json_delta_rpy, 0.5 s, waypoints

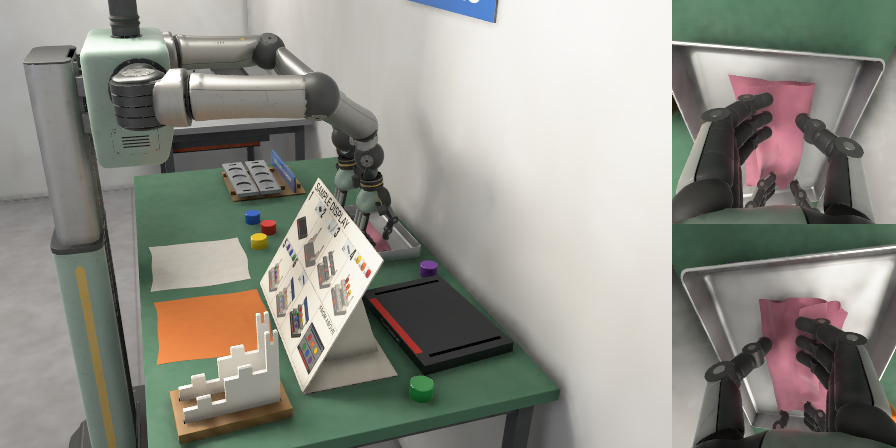R 638 -103 859, 13 0 -99, -99 0 -13, 27, tips 0 -23 145, 23 21 147, 0 21 147, -23 21 147. L 626 52 863, 14 0 -99, 99 1 14, 26, tips 0 23 145, 23 -21 147, 0 -21 147, -23 -21 147. Base. Camera 90 -1537 1617, 26 87 -43, 96 -28 1

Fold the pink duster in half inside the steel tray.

{"right": {"position": {"x": -0.1, "y": 0.9, "z": -12.8}, "thumb": {"thumb_x": 0.0, "thumb_y": -0.1, "thumb_z": 0.0}, "index": {"index_x": 0.0, "index_y": -0.5, "index_z": 0.0}, "middle": {"middle_x": 0.0, "middle_y": -0.3, "middle_z": 0.0}, "ring": {"ring_x": 0.0, "ring_y": 0.4, "ring_z": 0.0}}, "left": {"position": {"x": -0.5, "y": 0.3, "z": -13.7}, "rotation": {"roll": 0.0, "pitch": -0.1, "yaw": 0.0}, "grip": 0.20, "thumb": {"thumb_x": 0.0, "thumb_y": 0.0, "thumb_z": 0.2}, "index": {"index_x": 0.0, "index_y": -0.3, "index_z": 0.3}, "middle": {"middle_x": 0.0, "middle_y": 0.1, "middle_z": 0.2}, "ring": {"ring_x": 0.0, "ring_y": 0.7, "ring_z": -0.2}}}
